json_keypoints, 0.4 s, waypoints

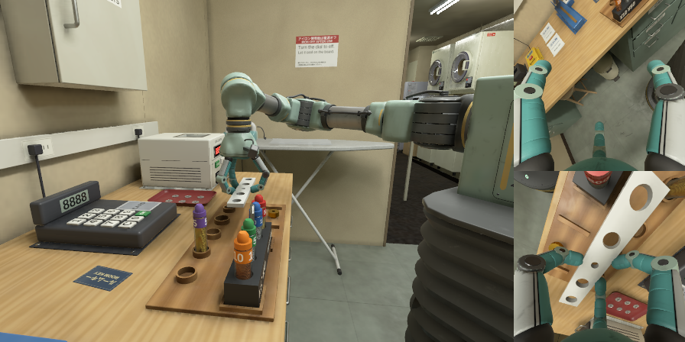R 386 -478 97, 0 1 -100, 83 -55 0, 41, tips 0 -33 133, 22 15 132, -21 15 132. L 379 178 266, 48 -55 -68, -78 -62 -4, 142, tips 0 82 147, 71 -41 147, -71 -41 147. Base. Camera 646 121 308, -44 -86 -23, -89 46 0
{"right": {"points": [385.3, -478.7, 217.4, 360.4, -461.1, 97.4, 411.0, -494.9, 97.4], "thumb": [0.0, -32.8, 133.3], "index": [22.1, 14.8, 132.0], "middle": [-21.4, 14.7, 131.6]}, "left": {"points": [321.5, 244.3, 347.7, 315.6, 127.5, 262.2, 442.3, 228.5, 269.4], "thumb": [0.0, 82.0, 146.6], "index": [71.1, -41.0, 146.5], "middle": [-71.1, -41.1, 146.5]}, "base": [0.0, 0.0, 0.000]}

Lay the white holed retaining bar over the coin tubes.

{"right": {"points": [416.3, -390.3, 271.7, 397.4, -376.6, 151.8, 435.6, -402.7, 151.7], "thumb": [0.0, -24.8, 130.3], "index": [20.4, 9.1, 130.2], "middle": [-20.5, 8.8, 130.8]}, "left": {"points": [321.9, 244.8, 347.3, 316.0, 128.0, 261.8, 442.6, 228.9, 268.9]}}
